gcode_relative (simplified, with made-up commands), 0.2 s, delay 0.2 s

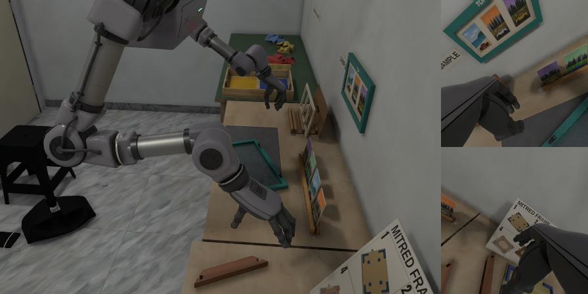R 311 -309 272, 0 0 -100, 100 0 0, 96, tips 15 -12 123, 26 105 124, 5 106 125, -16 106 122, -40 102 103. L 268 476 197, -10 -5 -99, -95 -30 11, 22, tips 15 -28 124, 22 -65 126, 5 -65 125, -12 -65 122, -32 -66 110. Base. Camera 349 -908 849, -18 83 -53, 98 21 0

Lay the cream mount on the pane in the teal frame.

T2 G91 G1 X17.7 Y41.1 Z1.0 A-0.1 B0.8 C-2.1 S21.8
